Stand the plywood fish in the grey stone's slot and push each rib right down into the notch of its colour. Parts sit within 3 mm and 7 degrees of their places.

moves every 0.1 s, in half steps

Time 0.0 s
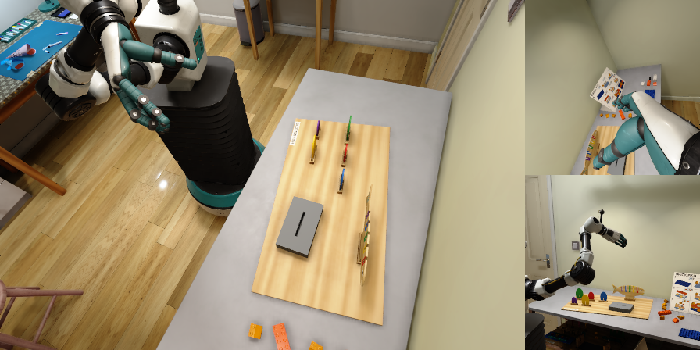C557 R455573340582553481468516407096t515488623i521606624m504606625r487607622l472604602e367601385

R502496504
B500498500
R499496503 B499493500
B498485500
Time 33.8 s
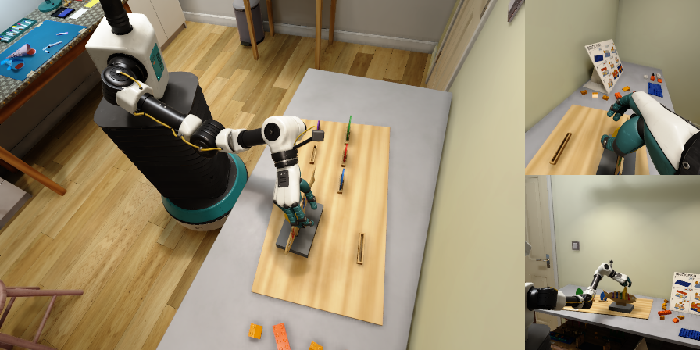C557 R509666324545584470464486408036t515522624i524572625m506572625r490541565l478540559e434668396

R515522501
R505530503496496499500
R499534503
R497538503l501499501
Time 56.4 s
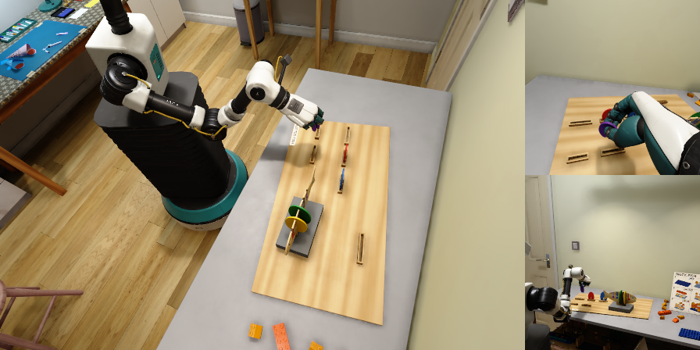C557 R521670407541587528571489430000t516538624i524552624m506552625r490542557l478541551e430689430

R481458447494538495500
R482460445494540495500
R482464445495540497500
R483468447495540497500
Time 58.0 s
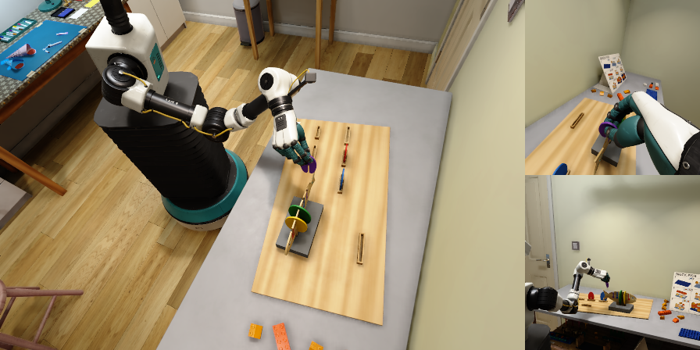C557 R510658361545582465472475407000t516538624i524552624m506552625r490542556l478541551e437677418

R488506456495532497500
R492512469497524497500
R494518481497516499500
R496520493t500517493r500501499
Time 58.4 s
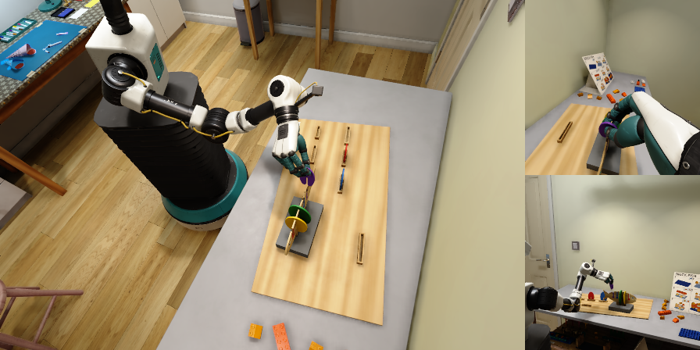C557 R508661352539580454455473415000t516538624i524552624m506552625r490542556l478541551e438675415

R498516501
R499506503
hold
hold
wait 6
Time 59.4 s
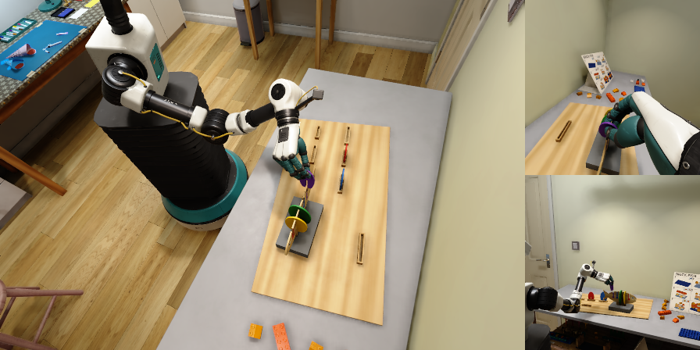C557 R508663352538580454455473415000t515538624i524552624m506552625r490543556l478541551e437676415

R499500503499496503500
R499502504497492505500
R499504503495490506500
R499504503494490506500
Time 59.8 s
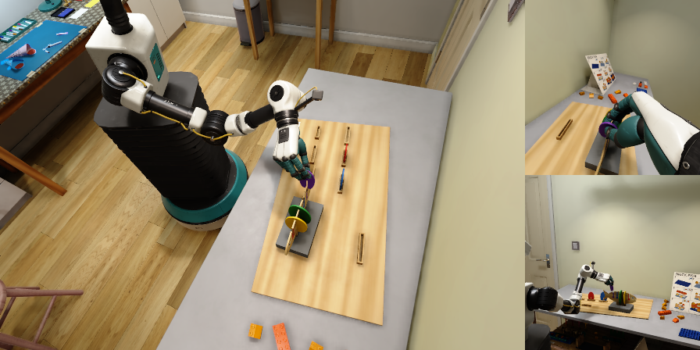C557 R508664352538581455460470413000t515538624i524552624m506552625r490543556l478541551e436677415

R498508501
R497512499499496503500
R499516496501498502500
R500518494501500504500
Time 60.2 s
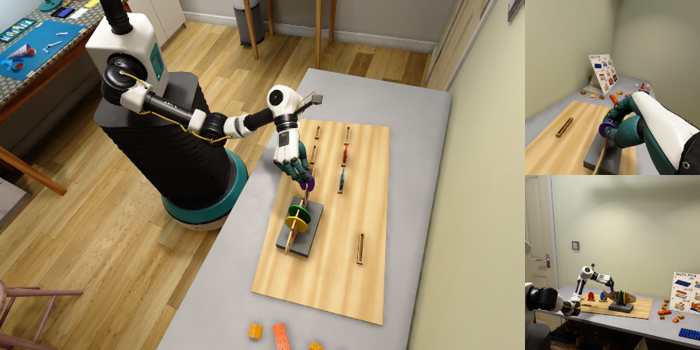C557 R509667352538581455463468413000t515538624i524552624m506552625r490543556l478541551e435680415

R500522494502502506500
R500524494
R499516496
R498506501501500502500
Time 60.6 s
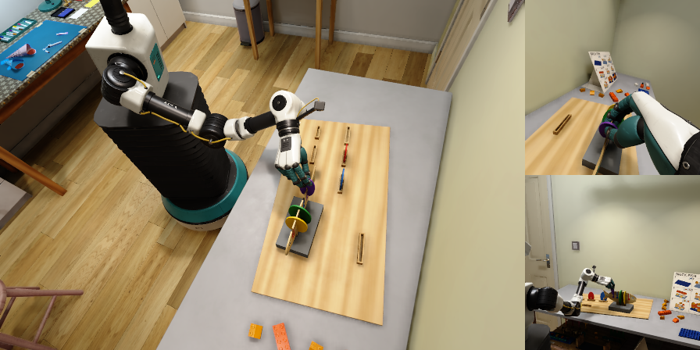C557 R509671350535582455463468413000t515538624i524552624m506551625r490543556l478541551e434680414

hold
R499498503
hold
R497500499501502496500
R497506497503504491500
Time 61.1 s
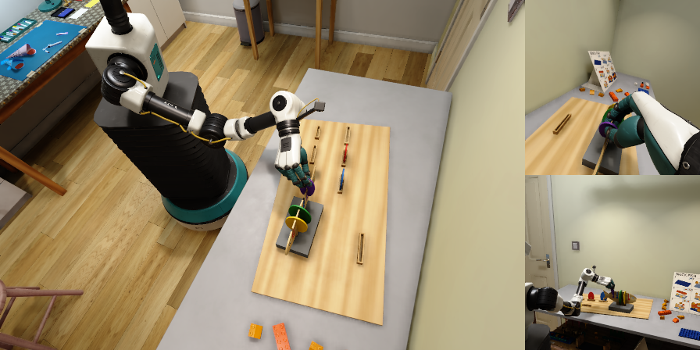C557 R509672350536582455462469413000t515538624i524552624m506551625r490543556l478541551e434680414

R494510494511504488500
R493512492520502490500
R495510491526500490500
R495510491526500490500
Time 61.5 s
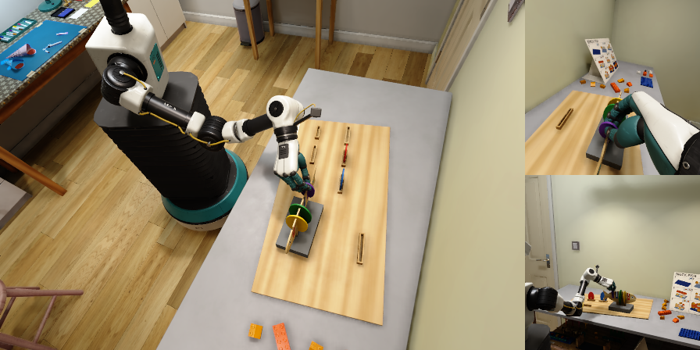C557 R508674349541584465460482410000t515538624i524552624m506551625r490543556l478541551e433680411

R496506493520500491500
hold
hold
hold
Rt500509497i499496498m499495497
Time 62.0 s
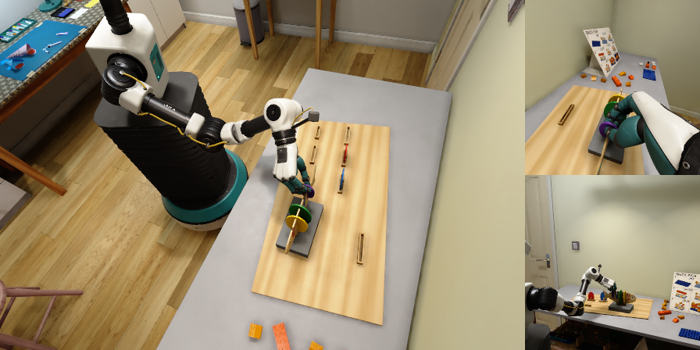C557 R508676348544585472459492409000t515538624i524552624m506551625r490543556l478541551e433679409

R499496503499500498500t501500500i500499500m500499500
Rt500498500i500502500m500502500
Rt500497500i500504500m500505500
Rt499497500i500504500
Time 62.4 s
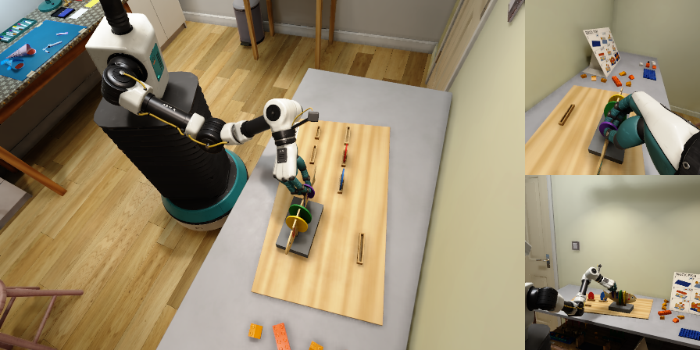C557 R508676348545585472459492409004t516535624i524554624m506553624r490543556l478541551e433679409

Ri500503500
Rt500501500
Rm501501501
hold
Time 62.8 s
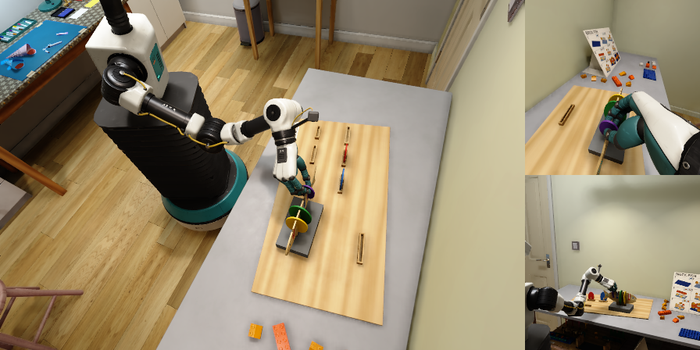C557 R508676348545585472459492409008t515535624i524557625m507556625r490543556l478541551e433679409

Rm500501500
hold
R504494501496498501500
R515490500489498504500
R528486495479496507500t500499500i500501500m500503500r500499501l500499501
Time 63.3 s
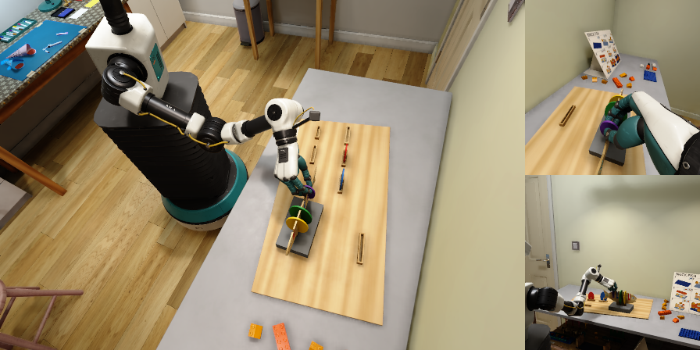C557 R509675348544585470460489409007t516535624i524558625m506557624r490543556l478541551e434679410

R541488491472496511500
R546492487466496513500r500499502l500500501
R544496488466496513500i500501500r500500504l500500502
R530508490473496508500t500499500i500502500r500499503l501499505
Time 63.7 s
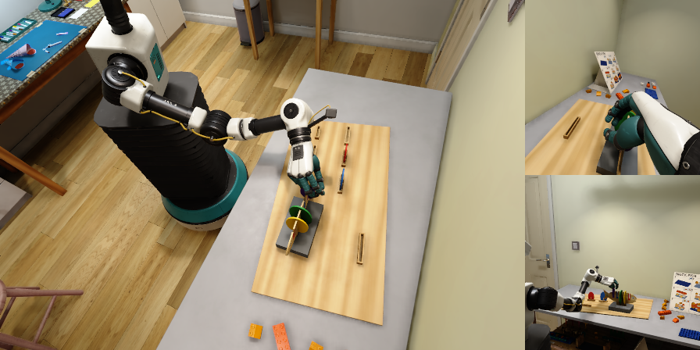C557 R518674345538580454464466413010t515534624i524559624m506560625r490542558l478541552e438673412

R514520498485496505500i500502501r500499506l501499503
R501530502m500501501
R495536504r500499505l500500502
R496540501r500500503
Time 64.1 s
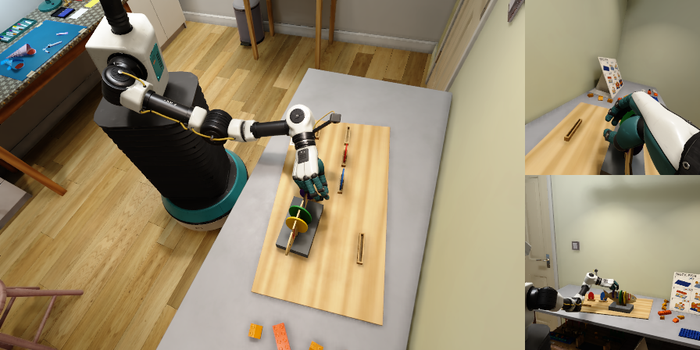C557 R520679344537578449467459415013t515533624i524561625m506561626r490540564l479540556e437675413

R498538501r500500503
R498528501l500500502
Rr499500503
hold
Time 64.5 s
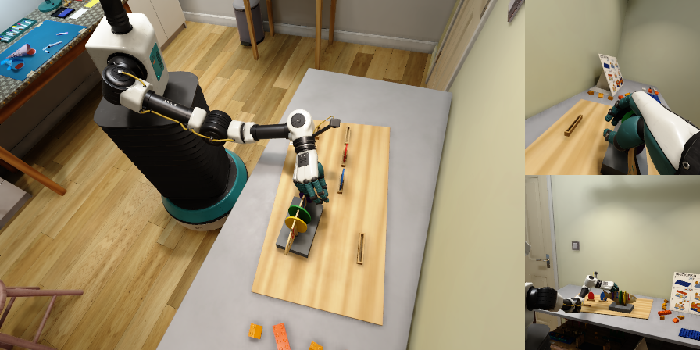C557 R520683344536578448467459415013t515533624i524561625m506561626r490540565l478540558e437676413

Rl501500502
Rl501499502
R497510499t500494501i500506500m500506500
R496496501t500488501i500511500m500511500r501500501
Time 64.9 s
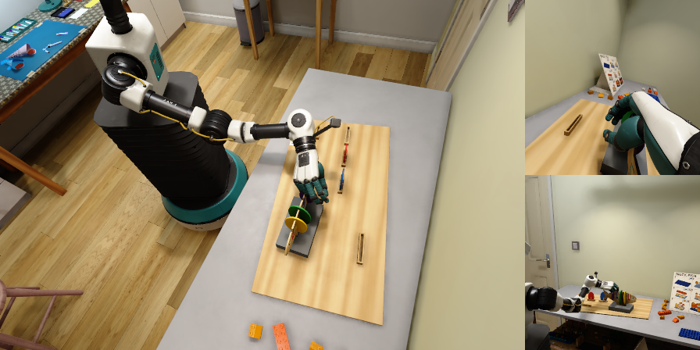C557 R520683344536578449467459415019t515530625i524564625m506564626r490540567l479539560e437675413

R497478503501498497500t500490500i500510500
R499454504501492497500
R501436508502484499500
R502448512505474503500r500500499
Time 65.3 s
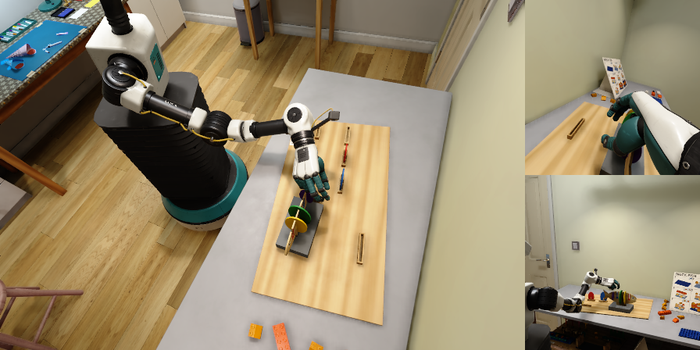C557 R521675345539579453473461412035t515522624i524572625m506572626r490540567l479539560e437675413

R504468513508466504500l500501500
R507484510509462503500
R507490510509460503500
R507492510508462504500
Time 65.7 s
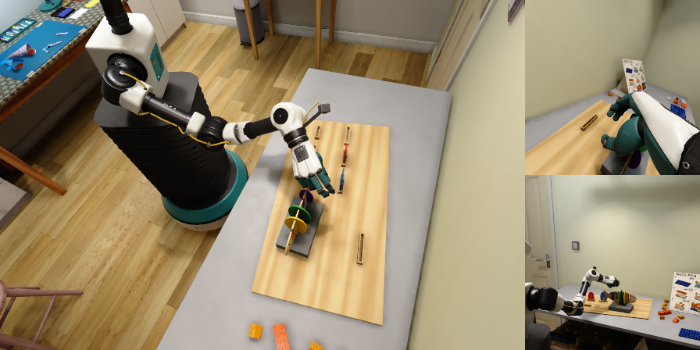C557 R523673348547583470499466406035t515522624i524572625m506572626r490540566l479539560e434679410

R508494512508462504500
R508494512508462504500
R508494512508462504500
R508496512508462506500
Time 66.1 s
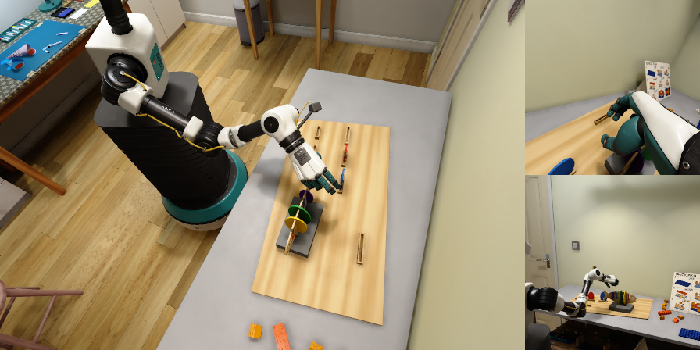C557 R525672350550585487525471407035t515522624i524572625m506572626r490540566l479539560e431681406

R510496512510462505500
R510496512509462503500
R510496512509462503500
R511500513509462503500
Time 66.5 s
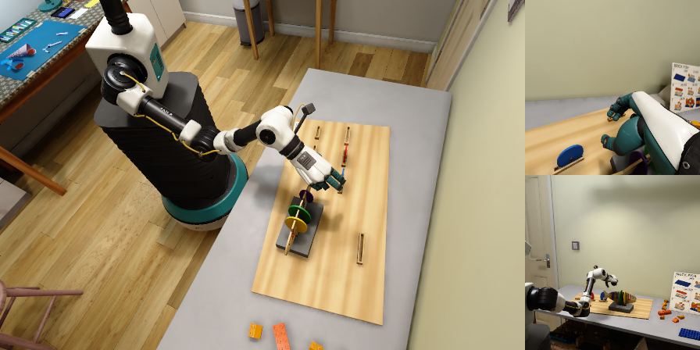C557 R528673353549587504547478414035t515522624i524572625m506572626r490540566l479539560e429679400

R511500513508462504500
R511502513508462504500
R512502513509462503500
R513506515510462505500
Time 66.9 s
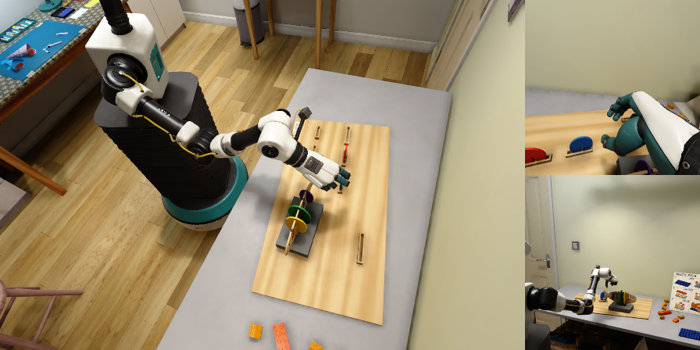C557 R531674356542588524571485431035t515522624i524572625m506572626r490540566l479539560e429675394

R514512517508462506500
R514516519508462504500
R514522519509464503500
R512524519509466503500
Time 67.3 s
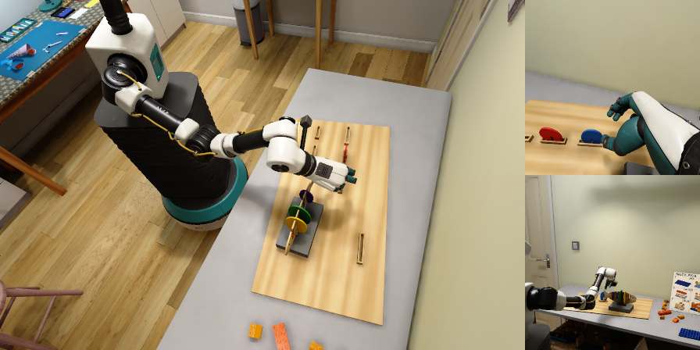C557 R533679360530587539587492451035t515522624i524572625m506572626r490540566l479539560e431668391

R512522519507470502500
R509516516504476501500
R506510511503484501500
hold
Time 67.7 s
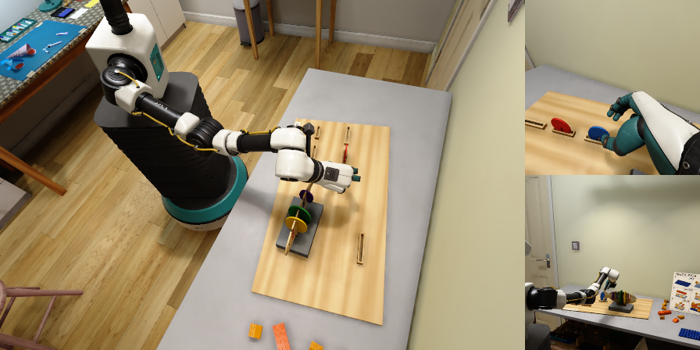C557 R535683362522586546594494465035t515522624i524572625m506572626r490540566l479539560e435660391

R497498505
R495496504500500500500
hold
R497494503
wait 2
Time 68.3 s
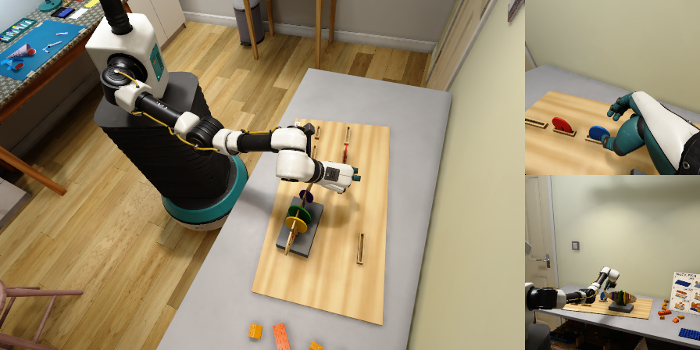C557 R535683363522586546594494465035t515522624i524572625m506572626r490540566l479539560e435659391

hold
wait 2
R495496504
hold
hold
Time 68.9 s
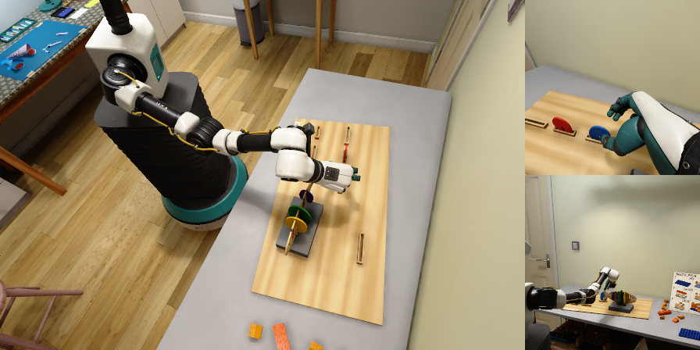C557 R535683363522586546594494465035t515522624i524572625m506572626r490540566l479539560e435659391

hold
R498508507t500505500i500495500m500494500
R502520514
R509534520498500501500i500494500m500494500
R510538524t500504500i500494500m500494500
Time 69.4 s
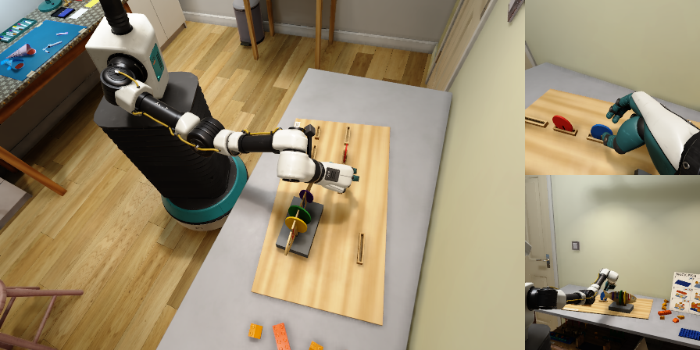C557 R536687364522586546594494465025t515527624i524567626m506566626r490540566l479539560e435661392

R507536523i500494500m500494500
R504526518t500504500i500494500m500494499
R501510510t500504500i500494500m500494499
Rt499504500i500494500m500494500
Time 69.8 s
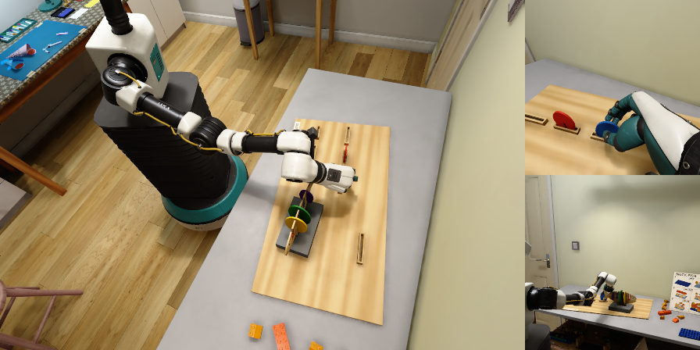C557 R538693368522586545594494465013t516531624i524559626m506558625r490540566l479539560e436663394

Rt499504500i500494500m500495500
Rt500504500i500494500m500495500
Rt500505500i500495500m500496500
Rt500505500
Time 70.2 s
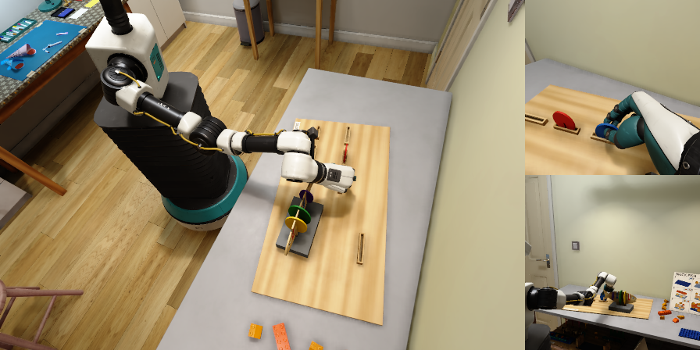C557 R538693368522586545594494465003t515535625i524552626m506553626r490540566l479539560e436663394

Rt500503499i499497499m500498499l500500499
Rt501507497i498496498m499496497r500500498l500500498
Rt501511495i498494497m499494496r500500497l500500497
Rt501511496i499495498
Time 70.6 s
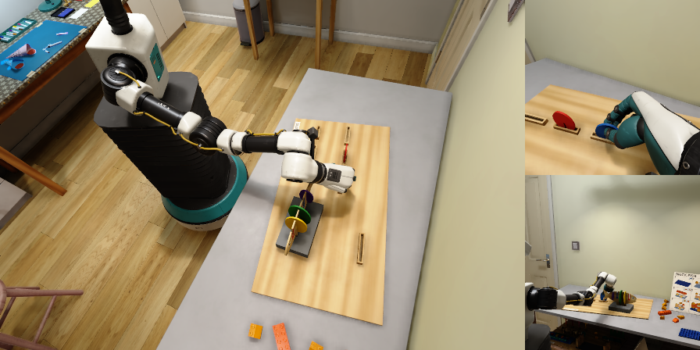C557 R538693368522586545594494465000t515536624i523550625m506552625r491540565l479540558e436663394

Rr500500497l501500497
Rt502511497r500500497
Rl501501498
R495488504t502516494i498493497m500492496r499500497l500500498
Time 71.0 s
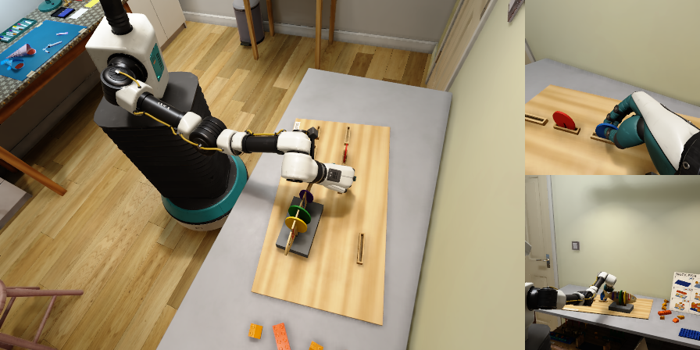C557 R538693368522586545594494465000t515537624i524550625m506552625r491540561l479540555e436663394

R495474504t502519493i497491496m500491495l500500498
R497456503r500501497l500500498
R496440501500502500500l500501498
R489428497500508500500r500501498
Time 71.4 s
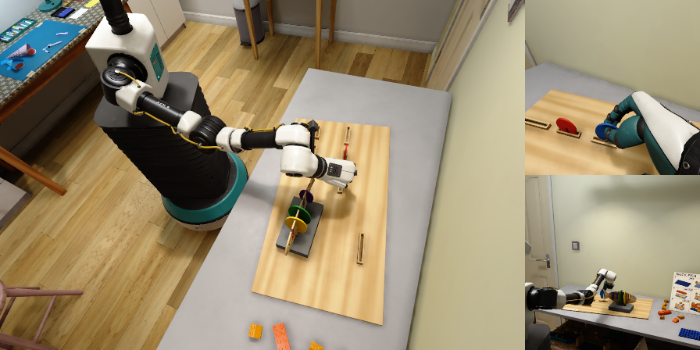C557 R538685367522586545593495464000t515537624i523550625m508551625r490541558l479541552e436661394

R479418492499520498500
R470422486499532498500
R468434485502538499500r500501499l500501499
R467444483502538499500
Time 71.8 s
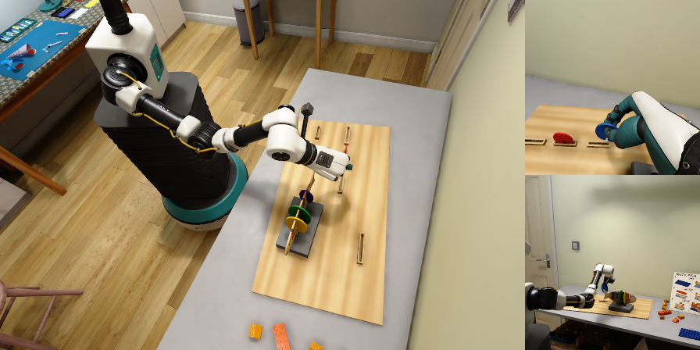C557 R534672364531586540585494448000t515537624i523550625m508551625r490541557l478541552e433666393

R467450483502538499500
R467452483499538498500r499502499
R467454483499538498500
R468456485500538500500
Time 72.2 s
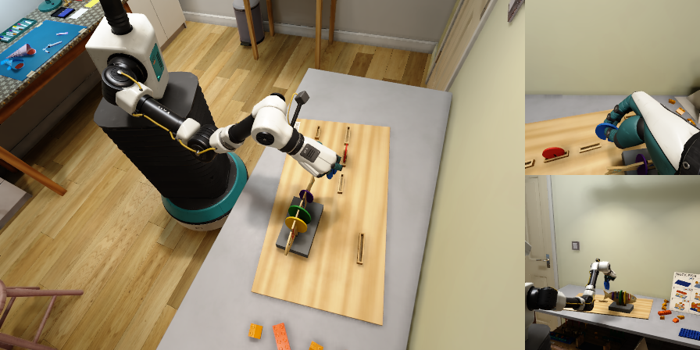C557 R527662359543585529565493424000t515537624i523550625m508551625r490543556l478542551e432670393

R470458484502538499500
R470462484502538499500
R469466482500540500500t503519493i498492497m497490495
R469468482500540500500
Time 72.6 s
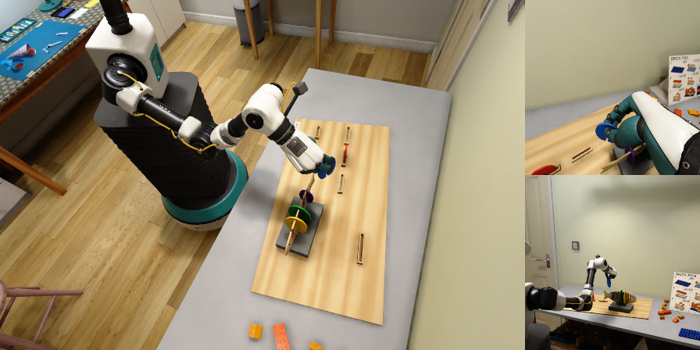C557 R521655355550585517542494409000t515537624i524551626m506551625r490543556l478542551e433670396

R470472484500538500500
R470478484500538500500m500492496
R470482484500538500500
R470484484500538500500
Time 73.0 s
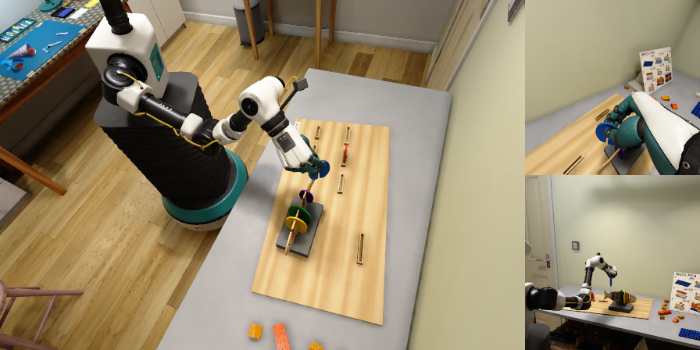C557 R516651351553585503516494401000t515537624i524551626m505551625r490543556l478542551e435669399

R470488484500538500500
R469492482499540498500
R472494484499538498500
R472496484500538500500t501518493
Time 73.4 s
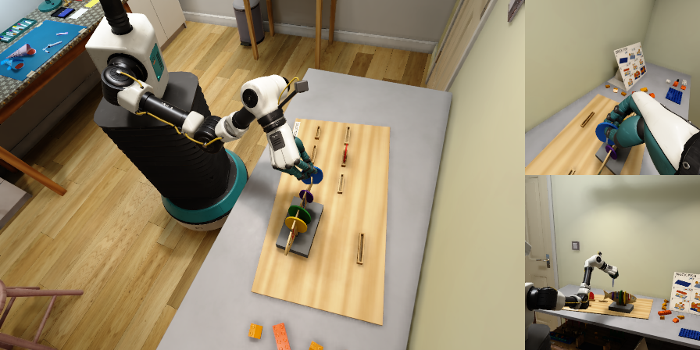C557 R511650347553584491492494401000t515537624i524551626m505551625r490543556l478542551e436669401

R472498484500538500500
R472502484500538500500
R472502486500536500500
R475504487500532500500
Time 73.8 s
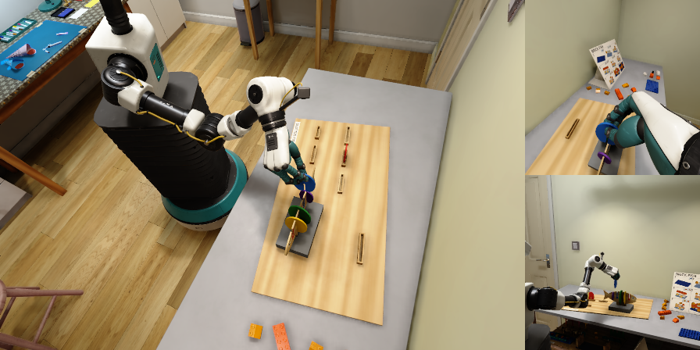C557 R505651342548584476463494407000t515537624i524551626m505551625r490543556l478542551e437667402

R482510491499524498500
R488516495500516500500
R494520500
R496514501
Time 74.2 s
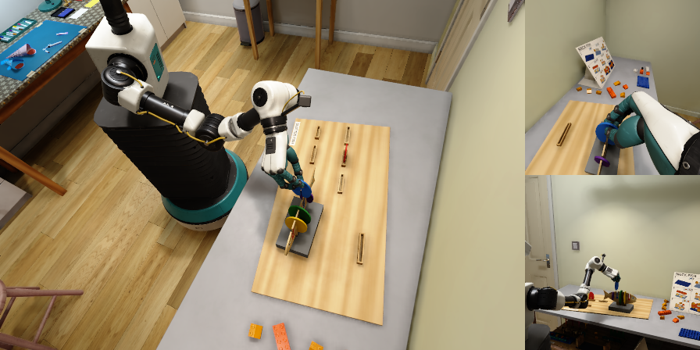C557 R503655341546584471455494411000t515537624i524551626m505551625r490543556l478542551e437668403

R499506503
hold
hold
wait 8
R499496503t500518493i498490496
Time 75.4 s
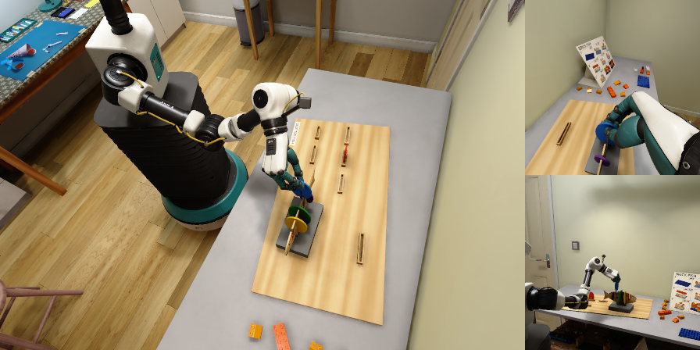C557 R503656341546584472455494411000t515537624i524551626m505551625r490543556l478542551e437669403

hold
hold
hold
R499500503497498499500
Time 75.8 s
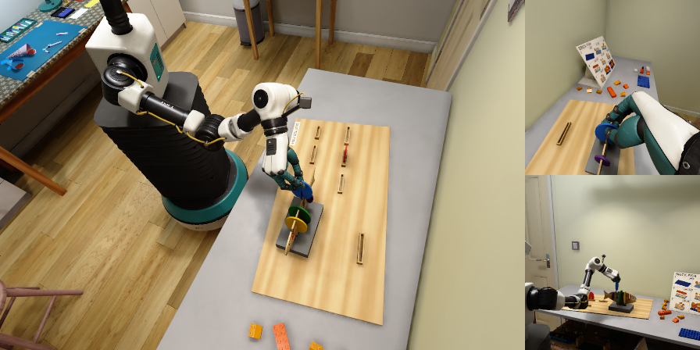C557 R503656341546584471455494411000t514537624i525550625m505552625r490543556l478542551e437669403

R501502504494494500500
R501504504492494501500
R501504504492494501500
R499510503494496502500
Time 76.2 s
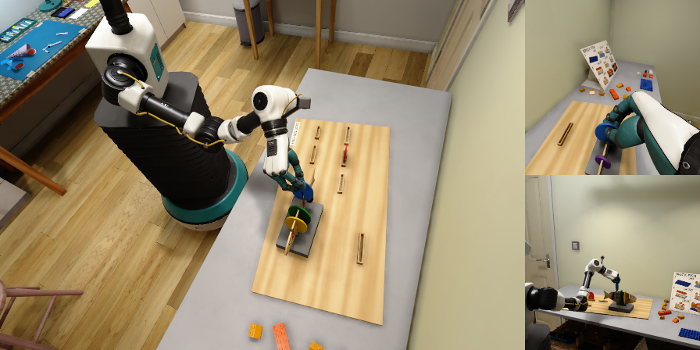C557 R504658341547583469459490410000t514537624i525550625m505552625r490543556l478542551e435672403

R499512503
R502514499501500502500
R504516501501502504500
R504518501502500506500
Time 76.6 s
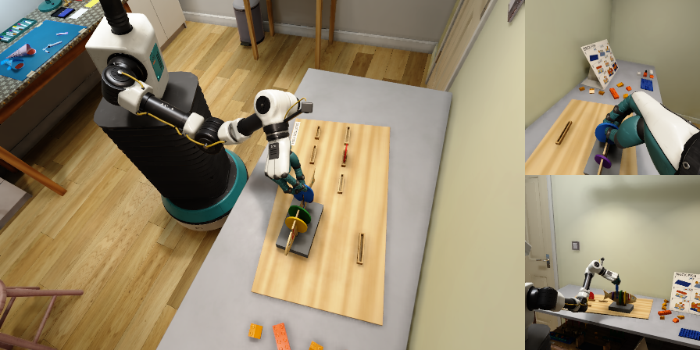C557 R504661341545584469459489410000t514537624i525550625m505552625r490543556l478542551e435673403

R503520501502500506500
R500514500t502518493m500490494
hold
hold
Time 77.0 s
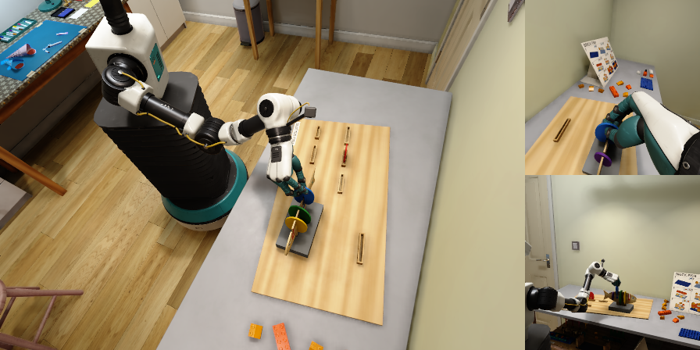C557 R505664341543585470459489409000t515537624i525550625m506551625r490543556l478542551e435674404

hold
R501506502501506504500
R504518501505510509500
R504528501507510508500
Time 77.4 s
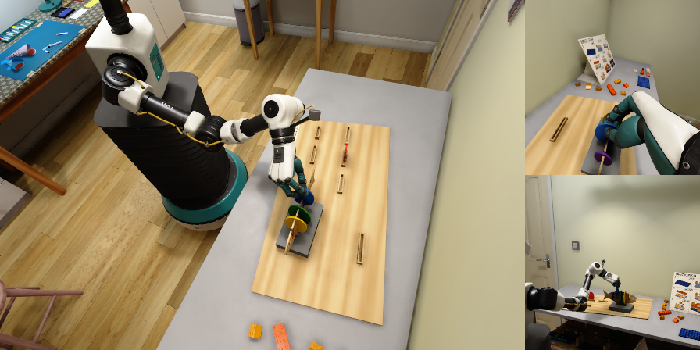C557 R505667340539587470456489411000t515537624i525550625m506551625r490543556l478542551e436672404

R500530500507506502500
R497528499
R496524499502500499500
R498514501
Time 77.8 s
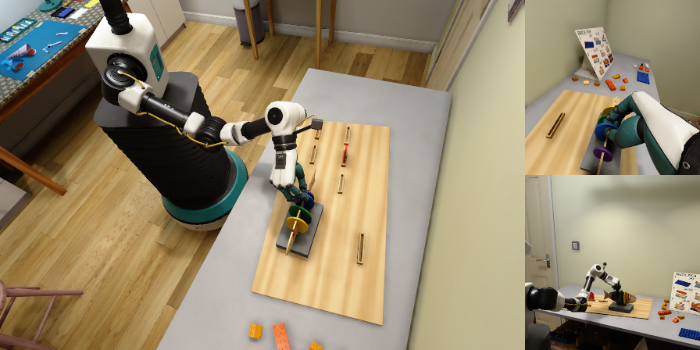C557 R505672340538588472454492412000t515537624i525550625m506551625r490543556l478542551e435673404

hold
R499498503
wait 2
Rt501509497i498495498m500495498
R501496502499500498500t501500500i500499500m500499500
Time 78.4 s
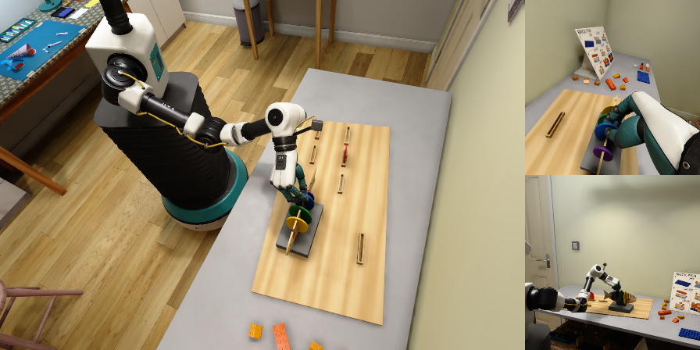C557 R505673340538588472454492412000t515537624i525550625m506552625r490543556l478542551e435674404

Rt500498500i500502500m500502500
Rt500496500i501505500m500504500
Rt500495500i500510500m500508500r500499502l500499501
R501496502t500495500i500512499r501496503l501497503
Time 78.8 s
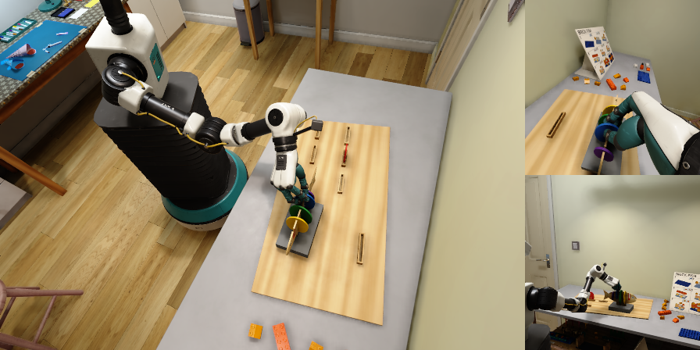C557 R506673340539588472454492412008t515532624i525554627m507556625r490543556l478542551e435674404

R510490499497494499500t500499500i499509500r500499505l500499504
R526486496492488496500t500502500i499503499r500499504l500499503
R544486494486482496500r500501505l500501504
R553492496484480497500
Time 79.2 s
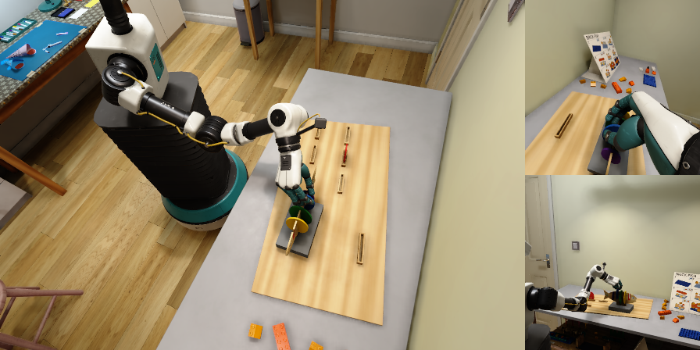C557 R509672339541586471459489410014t515532624i524561625m506560625r490541561l478540555e436672405

R543504497488482495500r500500503l501500502
R525518498492488496500l500500501
R509530501r500500502
R501534502r500499502l500500501
